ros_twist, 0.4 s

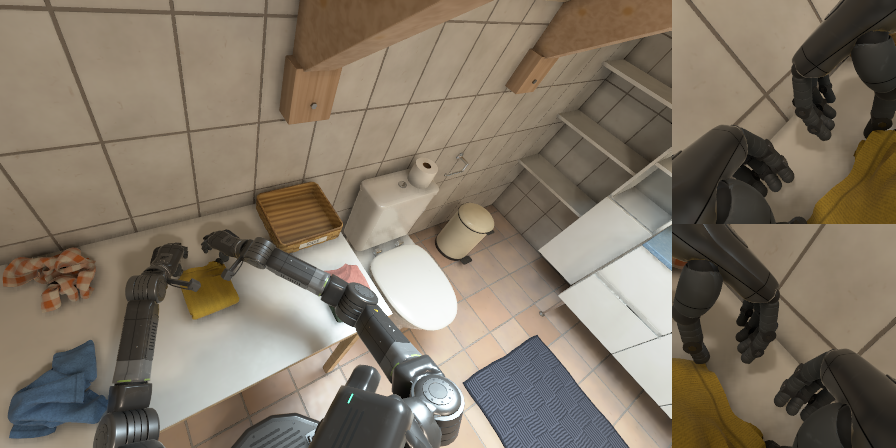R 699 14 38, 26 20 -94, 84 43 33, 32, tips 15 24 124, 21 71 125, 4 70 125, -12 71 122, -28 73 110. L 702 107 37, 27 -20 -94, -84 43 -33, 32, tips 15 -23 124, 21 -70 125, 4 -70 125, -13 -71 122, -28 -73 109. Base. Camera 108 147 994, 45 -46 -76, -48 -85 23

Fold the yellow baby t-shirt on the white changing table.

right_twist: {linear: {x: 0.002, y: -0.006, z: 0.014}, angular: {x: -0.04, y: 0.05, z: 0.06}}
right_gripper: {position: 0.032}
right_thumb: {thumb_x: 0.000, thumb_y: 0.000, thumb_z: 0.000}
right_index: {index_x: 0.000, index_y: 0.000, index_z: 0.000}
right_middle: {middle_x: 0.000, middle_y: 0.000, middle_z: 0.000}
right_ring: {ring_x: 0.000, ring_y: 0.000, ring_z: 0.000}
right_little: {little_x: 0.000, little_y: 0.000, little_z: 0.000}
left_twist: {linear: {x: 0.003, y: 0.006, z: 0.015}, angular: {x: 0.04, y: 0.06, z: -0.08}}
left_gripper: {position: 0.032}
left_thumb: {thumb_x: 0.000, thumb_y: 0.000, thumb_z: 0.000}
left_index: {index_x: 0.000, index_y: 0.000, index_z: 0.000}
left_middle: {middle_x: 0.000, middle_y: 0.000, middle_z: 0.000}
left_ring: {ring_x: 0.000, ring_y: 0.000, ring_z: 0.000}
left_little: {little_x: 0.000, little_y: 0.000, little_z: 0.000}
cmd_vel: {linear: {x: 0.000, y: 0.000}, angular: {z: 0.000}}
